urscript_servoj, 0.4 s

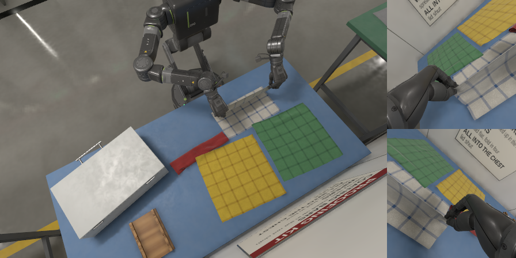R joints 93 39 -91 89 65 -62 51, 602 -161 970, -2 5 -100, 99 10 -2, 0, tips 14 41 125, 25 46 124, 6 50 127, -10 43 56, -22 42 51. L joints 92 39 -90 88 65 -63 50, 603 159 970, -2 -5 -100, -99 11 2, 0, tips 16 -44 125, 27 -49 125, 6 -46 125, -10 -43 56, -22 -42 51. Torso joints 289. Base. Camera 1019 -484 2019, -36 13 -92, 48 87 -6
servoj([1.6219, 0.6797, -1.5860, 1.5464, 1.1334, -1.0905, 0.8975]) # right
rq_move(255) # right
set_thumb([0.014, 0.041, 0.125]) # right
set_index([0.025, 0.046, 0.124]) # right
set_middle([0.006, 0.050, 0.127]) # right
set_ring([-0.010, 0.043, 0.056]) # right
set_little([-0.022, 0.042, 0.051]) # right
servoj([1.6124, 0.6723, -1.5705, 1.5350, 1.1364, -1.0957, 0.8788]) # left
rq_move(255) # left
set_thumb([0.016, -0.044, 0.125]) # left
set_index([0.027, -0.049, 0.125]) # left
set_middle([0.006, -0.046, 0.125]) # left
set_ring([-0.010, -0.043, 0.056]) # left
set_little([-0.022, -0.042, 0.051]) # left
set_torso([0.289])
set_base([0.000, 0.000, 0.0000])

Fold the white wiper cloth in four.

servoj([1.5875, 0.5504, -1.5718, 1.2642, 1.2524, -1.0910, 0.7108]) # right
set_thumb([0.018, 0.072, 0.110]) # right
set_index([0.019, 0.035, 0.119]) # right
set_middle([0.004, 0.033, 0.117]) # right
set_ring([-0.011, 0.044, 0.055]) # right
servoj([1.5798, 0.5437, -1.5568, 1.2556, 1.2509, -1.0964, 0.6949]) # left
set_thumb([0.018, -0.072, 0.110]) # left
set_index([0.019, -0.036, 0.120]) # left
set_middle([0.005, -0.035, 0.117]) # left
set_ring([-0.010, -0.042, 0.056]) # left
set_little([-0.021, -0.041, 0.052]) # left
